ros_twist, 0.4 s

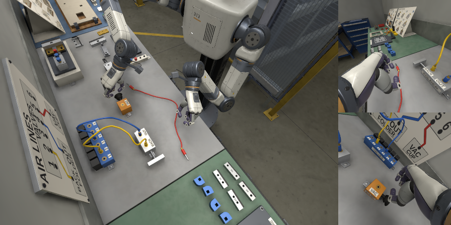R 599 -135 112, 3 -1 -100, 100 -8 3, 14, tips 18 26 107, 17 68 107, 6 43 74, -10 40 66, -21 39 59. L 508 189 121, 53 -7 -84, -36 -92 -15, 14, tips 17 -27 107, 17 -68 108, 7 -44 74, -10 -40 66, -21 -39 59. Base. Camera 854 380 842, -41 -31 -86, -65 76 4

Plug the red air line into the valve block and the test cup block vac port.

right_twist: {linear: {x: -0.061, y: -0.021, z: -0.008}, angular: {x: -0.29, y: 0.02, z: 0.02}}
right_gripper: {position: 0.014}
right_thumb: {thumb_x: 0.000, thumb_y: 0.000, thumb_z: 0.000}
right_index: {index_x: 0.000, index_y: 0.000, index_z: 0.000}
right_middle: {middle_x: 0.000, middle_y: 0.000, middle_z: 0.000}
right_ring: {ring_x: 0.000, ring_y: 0.000, ring_z: 0.000}
right_little: {little_x: 0.000, little_y: 0.000, little_z: 0.000}
left_twist: {linear: {x: -0.016, y: 0.053, z: -0.003}, angular: {x: 0.47, y: 0.27, z: -0.40}}
left_gripper: {position: 0.014}
left_thumb: {thumb_x: 0.000, thumb_y: 0.000, thumb_z: 0.000}
left_index: {index_x: 0.000, index_y: 0.000, index_z: 0.000}
left_middle: {middle_x: 0.000, middle_y: 0.000, middle_z: 0.000}
left_ring: {ring_x: 0.000, ring_y: 0.000, ring_z: 0.000}
left_little: {little_x: 0.000, little_y: 0.000, little_z: 0.000}
cmd_vel: {linear: {x: 0.000, y: 0.000}, angular: {z: 0.000}}
